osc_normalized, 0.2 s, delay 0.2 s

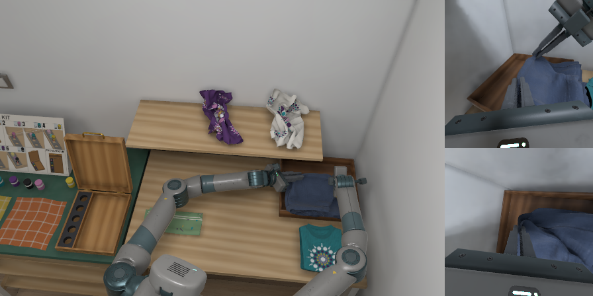R 940 -287 129, 64 18 -75, -69 -29 -66, 7. L 887 -137 124, 70 -58 -43, -64 -77 0, 9. Base. Camera -251 -327 1637, 57 29 -76, 44 -90 -1

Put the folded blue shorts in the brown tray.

[0.018, 0.009, -0.015, -0.007, 0.010, 0.004, 0.91, 0.021, 0.007, -0.013, 0.004, 0.006, 0.005, 0.92, 0.000, 0.000, 0.000]
